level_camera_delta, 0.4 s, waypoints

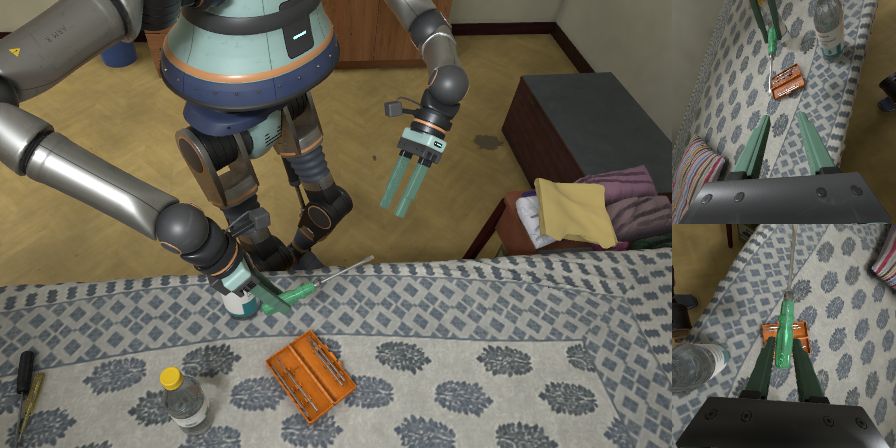R -76 687 399, 51 86 2, 42 -23 -88, 24. L 121 623 559, -37 72 -58, -42 43 80, 40. Camera 896, 2 77 64, 100 -3 0

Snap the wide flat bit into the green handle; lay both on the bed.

R420519489512550505476 L561480614500500500500
